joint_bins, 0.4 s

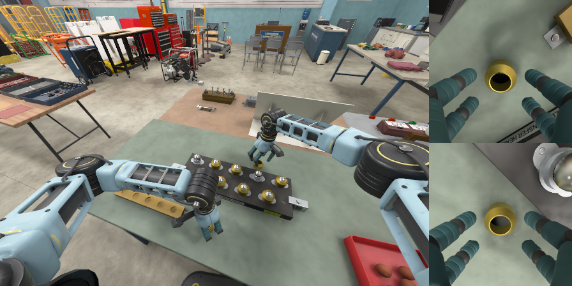R joints 91 19 -107 58 -80 76 95, 592 -141 906, 0 0 -100, -54 84 0, 51, tips 19 -33 131, 19 33 131, -19 33 130, -19 -34 131. L joints 66 34 -86 131 -111 96 132, 294 60 906, 0 0 -100, 80 60 0, 51, tips 18 34 131, 19 -33 131, -19 -34 131, -19 34 131. Torso joints 715. Base. Camera 136 11 1420, 72 10 -69, 14 -99 0

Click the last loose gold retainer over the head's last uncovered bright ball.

120 124 127 120 126 122 125 93 128 132 128 128 124 128 128 125 128 128 132 128 122 129 121 123 117 121 124 94 128 124 128 128 133 128 128 132 128 128 124 128 128 128 128 128
